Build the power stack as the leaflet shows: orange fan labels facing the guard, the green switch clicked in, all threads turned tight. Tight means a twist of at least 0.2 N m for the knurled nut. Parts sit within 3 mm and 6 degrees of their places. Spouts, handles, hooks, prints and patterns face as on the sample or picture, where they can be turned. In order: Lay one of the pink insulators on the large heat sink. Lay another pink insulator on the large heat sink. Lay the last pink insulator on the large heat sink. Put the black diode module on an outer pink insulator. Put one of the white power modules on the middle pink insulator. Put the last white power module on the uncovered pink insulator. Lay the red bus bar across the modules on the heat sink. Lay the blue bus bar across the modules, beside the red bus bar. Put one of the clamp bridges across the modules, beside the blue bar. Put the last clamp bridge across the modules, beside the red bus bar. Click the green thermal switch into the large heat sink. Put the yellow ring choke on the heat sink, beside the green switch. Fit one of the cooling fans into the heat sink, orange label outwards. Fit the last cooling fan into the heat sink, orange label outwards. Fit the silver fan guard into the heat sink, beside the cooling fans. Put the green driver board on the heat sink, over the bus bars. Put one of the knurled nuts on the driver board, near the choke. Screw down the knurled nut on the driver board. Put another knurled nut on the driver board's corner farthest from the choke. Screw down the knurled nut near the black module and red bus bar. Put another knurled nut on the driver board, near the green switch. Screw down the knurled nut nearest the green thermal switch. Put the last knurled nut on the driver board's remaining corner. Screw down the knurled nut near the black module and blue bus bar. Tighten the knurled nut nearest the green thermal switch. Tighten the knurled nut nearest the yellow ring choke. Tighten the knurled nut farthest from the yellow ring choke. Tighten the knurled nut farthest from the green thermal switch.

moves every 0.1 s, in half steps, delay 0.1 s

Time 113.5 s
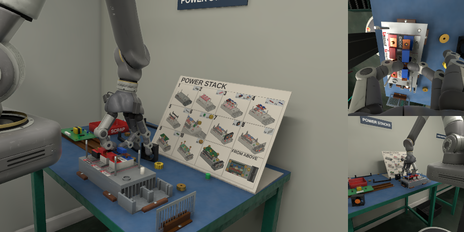C514 R462575447488599489570517569008t500482658i530601674m500513660r470600674e451426401

R500504500t500503499m500496498
Rt500501499m500499499
Rt500499500m500501500
Rt500498500m500502500
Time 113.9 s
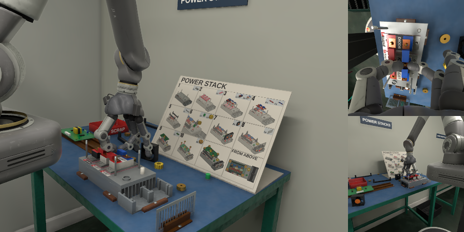C514 R462576447488599489570517569008t500482658i530601674m500513660r470600674e452427402

hold
Rt500501500i500511494m500503500r500511493
Rt500501500i500516490m500502500r500516490
Ri500518487r500518488
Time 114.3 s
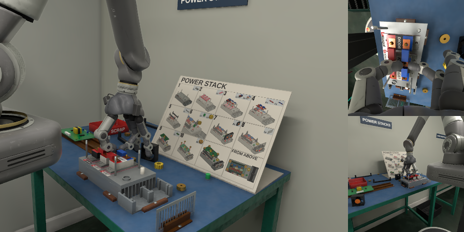C514 R462576447488599489570517569012t500481658i530606671m500516660r470605671e452427402

Ri500513490r500515490
R500498500i500509492r500510493
R500490500r500506495
R500480500t500496500i500503497m500504500
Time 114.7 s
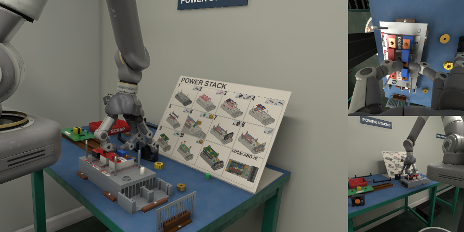C514 R462575447488599489570517569012t500481658i530622659m500516660r470623658e451426401

R498466506500496502500t500493500m500507500r500501499
R496458520502490502500r500504496e482488484
R493470548506478500500r500504496
R489488574510466502500
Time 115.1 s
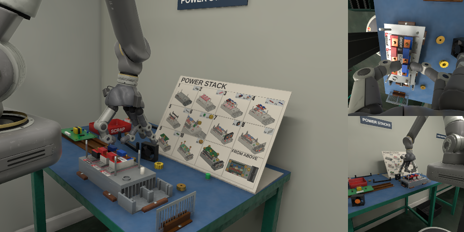C514 R461568450488599489566516573023t500475658i530624657m500522660r470622659e447424399

R482498600512454502500r500504496
R480500614512448502500r500503497
R478500620514444500500
R480500622516444500500
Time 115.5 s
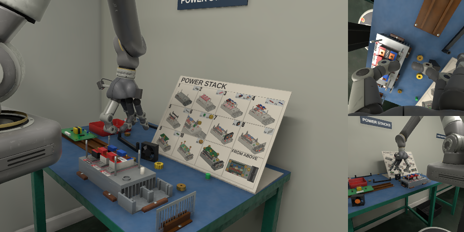C514 R457567473490599494535510593026t500474658i530624657m500523660r470621660e455430409

R480498622516444500500
R480500622514442498500r500503497
R480508620514442496500e527552564
R480518620516444496500e525558566
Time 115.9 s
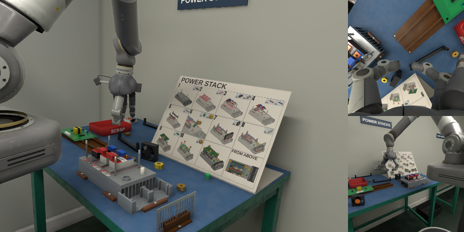C514 R453567501491600500490500600026t500474658i530624657m500523661r470620661e462441424

R480534616516446494500r500503497e519566574
R482552610514450494500e511572578
R484560588510460494500e505566568
R491556560508472496500r500503497
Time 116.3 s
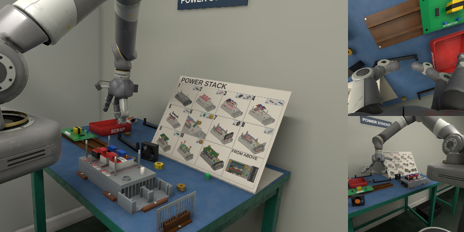C514 R448576526493600505452492587026t500474658i530624657m500523661r470619662e465457441

R495538532506484498500
R500520512504494498500r500506495
Rr500507494
Rr500508493
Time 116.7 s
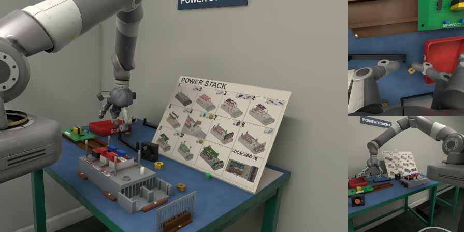C514 R447584532494600507442491581026t500474658i530624657m500523661r470620661e465462445

Rr500503497
hold
hold
R504502500
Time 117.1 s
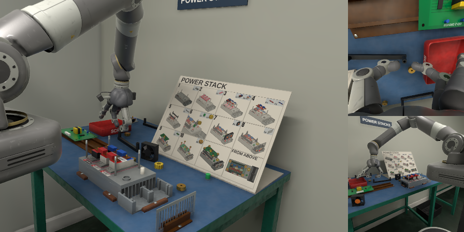C514 R447584532494600508443490581026t500474658i530624657m500523661r470624657e465462445

R506508500502500500500
R504516500
R500522500
R500526502
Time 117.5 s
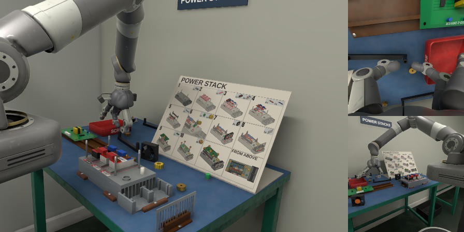C514 R448586532494599509443490581026t500474658i530624657m500523661r470624657e466463445

R500526500
R500518498
R500508498
R500502500
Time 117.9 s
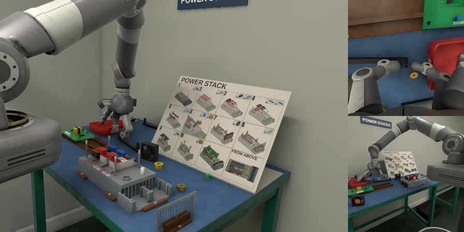C514 R448591532494599509443490581026t500474658i530624657m500523661r470624657e466465447

hold
R500500500t500504500m500495500
Rt500505500
Rt500505500m500494500
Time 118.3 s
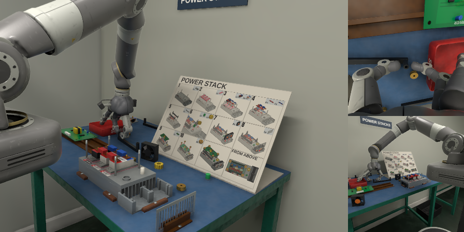C514 R448591532494599509443490581020t500477658i530624657m500520661r470624657e466465447

Rt500504500m500494500
Rt500503500m500494500
Rt500503500m500494500
Rt500504499m500500499
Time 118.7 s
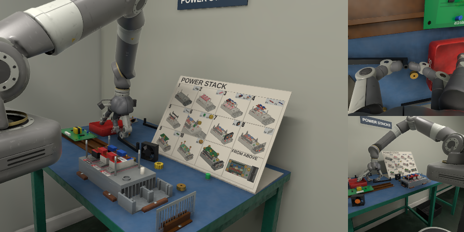C514 R448591532494599509443490581010t500480658i530624657m500514661r470624657e466465447

Rt500501498m500496497
Rt500506496i500496504m500487492r500495505
Rt500511493i500493506m500478487r500493506
Rt500513492i500493506m500478486r500493506
Rt500514493i500492506m500478487r500492506
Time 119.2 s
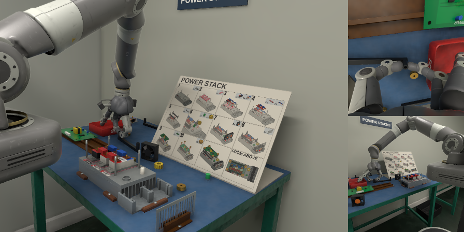C514 R448591532494599509443490581007t500482657i530619662m500512659r470619662e466465447

Ri500492506r500492506
Ri500492506r500492506
Ri500492505r500492505
Ri500492505r500492505
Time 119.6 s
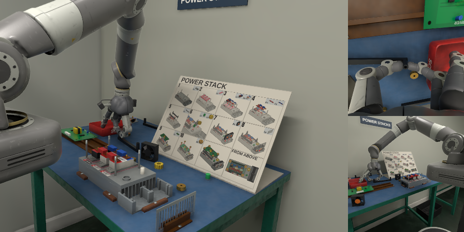C514 R448591532495599509443490581007t500482657i530610668m500512659r470610669e466465447

R500494500t500513492i500492505r500493504
R500484500i500492505r500493504
R500462494
R500442484500498500500i500496502r500495502
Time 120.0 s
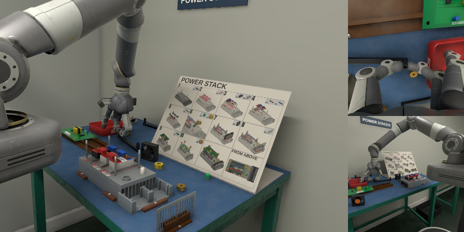C514 R448587532494599509443490581006t500482657i530601674m500512659r470601674e465463445

R503424462498496500500
R503416436498496500500r500497501
R506416410498494500500i500498500r500496501
R506420392496492498500e492422400
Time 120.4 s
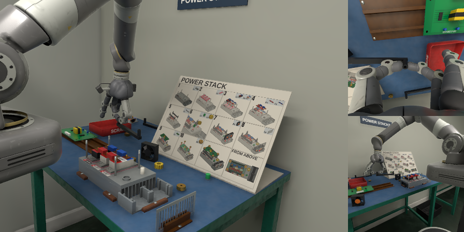C514 R449569519494599509440490579006t500482657i530598675m500512659r470596675e464447430

R506434384496492498500i500497501r500498501
R506452380496492500500
R506474380494492500500
R506490380494492498500
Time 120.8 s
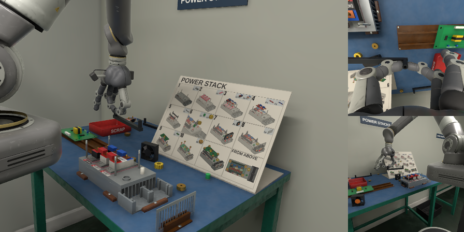C514 R450558492496600507435492575006t500482657i530595676m500512659r470595676e459432407

R504498386494494498500
R504502392496494500500
R506506412496494500500
R505510438496496500500
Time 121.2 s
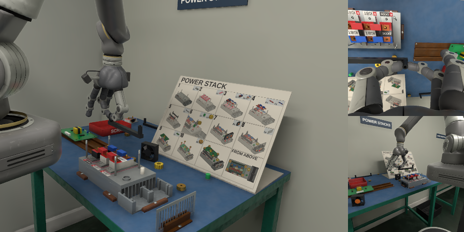C514 R452558469497600505431494572006t500482657i530595676m500512659r470595676e449424392

R501512468
R500514486
hold
R500502500498500500500
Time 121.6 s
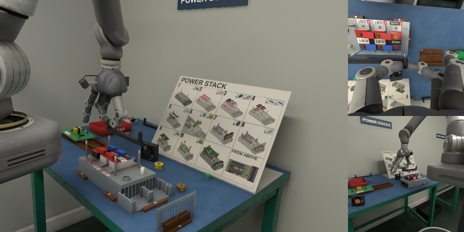C514 R452561465496600504430494571006t500482657i530595676m500512659r470595676e448423391

hold
hold
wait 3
R500504500
R500508500498500502500
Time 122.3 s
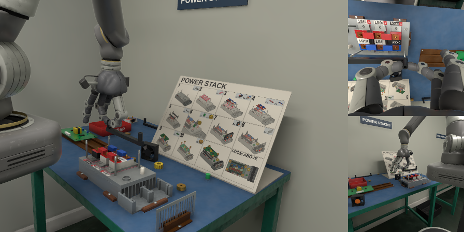C514 R452561465496600504430495572006t500482657i530595676m500512659r470595676e449423392

R500510500
R502510500500502502500
R500510500
R498510500
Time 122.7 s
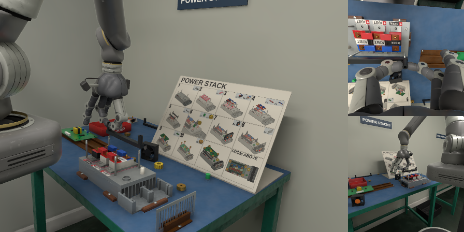C514 R452564465495600503431494572006t500482657i530595676m500512659r470595676e452425393

R500512500
R500512500
R500510500e514506504
R500510498
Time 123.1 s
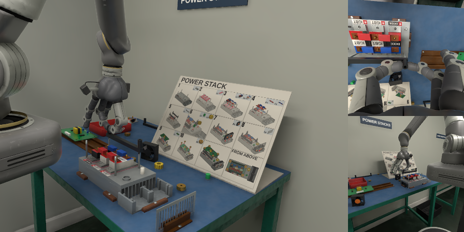C514 R452566465495600503431494572006t500482657i530595676m500512659r470595676e454426394

R500510498
R500510500
R500510500
R500510500
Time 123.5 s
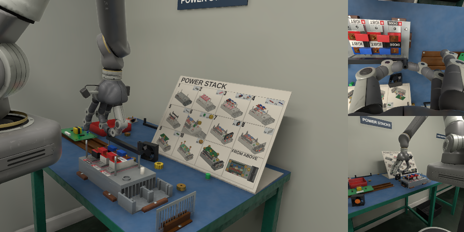C514 R452569465495600503431494572006t500482657i530595676m500512659r470595676e456427396

R500510500
R500510498
R500510498
R500510500
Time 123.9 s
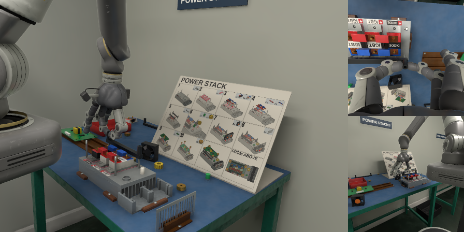C514 R452571465494600503431494572006t500482657i530595676m500512659r470595676e457428397

R500512500
R500512498
R498510498
R500510498
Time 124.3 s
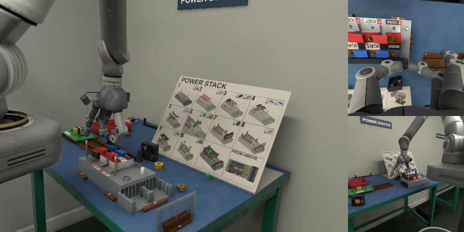C514 R452574465494600503431494572006t500482657i530595676m500512659r470595676e459429399

R500510498
R500510498
R500510498t500510495m500485492
Rt500503498m500495498
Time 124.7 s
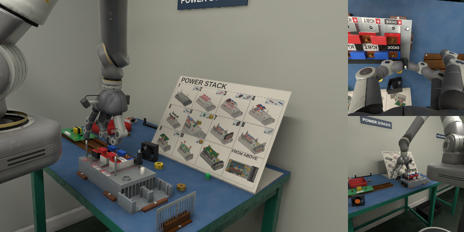C514 R452576465495600503431494572006t500482657i530595676m500512659r470595676e460430401

Rt500499500m500501500
Rt500498500m500502500
R500500500t500497500m500502500
Rt500495500i500502499m500504500r500502499
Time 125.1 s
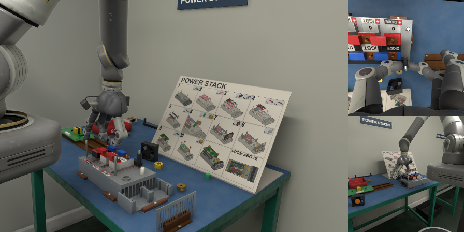C514 R452577465495600503431494572011t500480658i530595676m500515660r470595676e460430401

Rt500495500i500515492m500507500r500515492
Rt500498500i500520489m500505499r500520489
Ri500520488m500503500r500520488
Ri500515489r500515489
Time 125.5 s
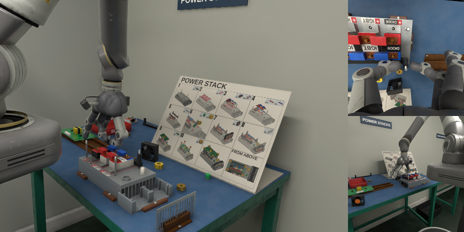C514 R452577465495600503431494572021t500476657i530611668m500520660r470610668e460430401

Ri500510492r500511491
hold
Ri500505496
Rr500502498
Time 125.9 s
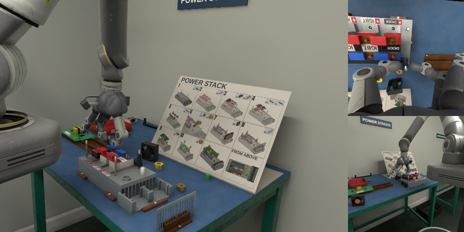C514 R452577465495600503431494572021t500477657i530622659m500521660r470623658e460430401

Ri500502498
R500498500
R500490500
R500480500i500503497
R500464502500502500500
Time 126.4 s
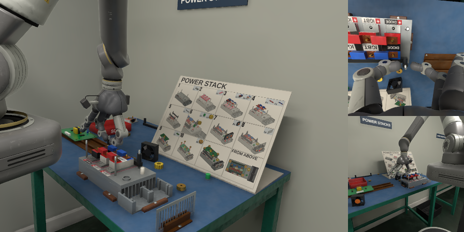C514 R452574465495600503431494572021t500477657i530622659m500521660r470624657e459429399

R500454512500508500500t500498500m500503500
R500464528500522498500
R499482548502536496500
R501494568502552494500
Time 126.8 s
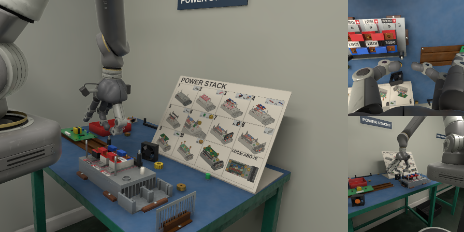C514 R452567471497600505444494582025t500475657i530622659m500523660r470624657e453427399

R505498582504562494500
R507500586506566494500
R509500584508568492500
R511500584510568492500e487516556
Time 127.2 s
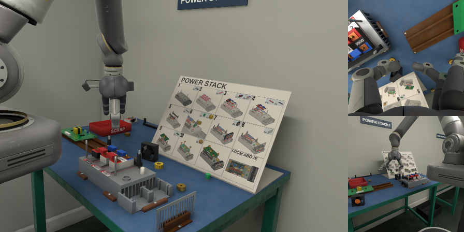C514 R453567490505600508491493599025t500475657i530622659m500524660r470624657e450429413

R515500582512566494500
R519500580514566496500
R521500580516566496500
R523500578518566496500
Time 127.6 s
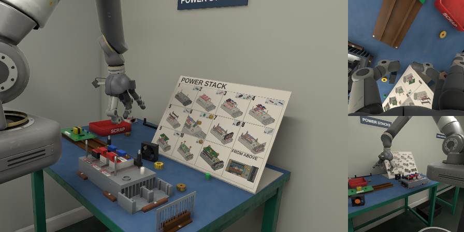C514 R457567508513598512542483589025t500475657i530622659m500524660r470624657e447434425

R525500576518566496500
R529500577520566498500
R533502575520566498500
R537502573522566498500
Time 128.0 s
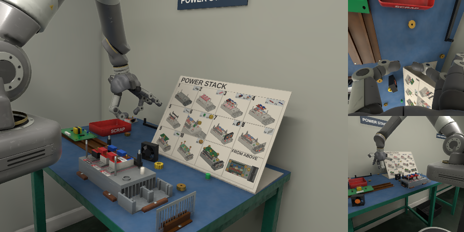C514 R463567525522596516580473554026t500475657i530622659m500524660r470624657e443439436

R537500573524564498500e485530544
R539500571526564500500
R545502569526564502500
R547502569528562502500
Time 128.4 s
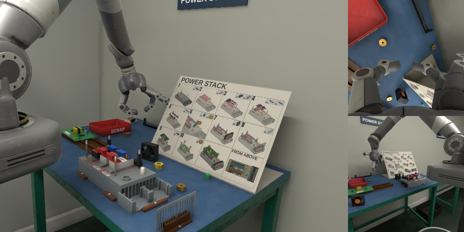C514 R472567542530593520595469503026t500475657i530622659m500524660r470624657e440447446

R549502567530562503500
R551500565530562503500
R553500565532560503500
R557502563532558503500
